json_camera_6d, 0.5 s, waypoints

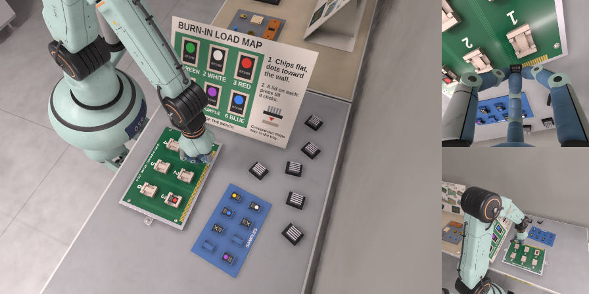R -53 36 813, 9 52 85, 97 -22 3, 12, tips 0 -16 146, 15 9 147, 8 -4 131. Camera 790, -4 -47 -88
{"arm": {"position": [-0.053, 0.036, 0.813], "rotation": [-0.208, -0.824, 0.527, 0.974, -0.224, 0.034], "gripper": 0.012, "thumb": [0.000, -0.016, 0.146], "index": [0.015, 0.009, 0.147], "middle": [0.008, -0.004, 0.131]}}

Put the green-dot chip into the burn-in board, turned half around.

{"arm": {"position": [-0.066, 0.004, 0.829], "rotation": [-0.592, -0.661, 0.460, 0.798, -0.563, 0.218], "gripper": 0.000, "thumb": [0.000, -0.013, 0.145], "index": [0.013, 0.006, 0.145], "middle": [0.008, -0.005, 0.130]}}
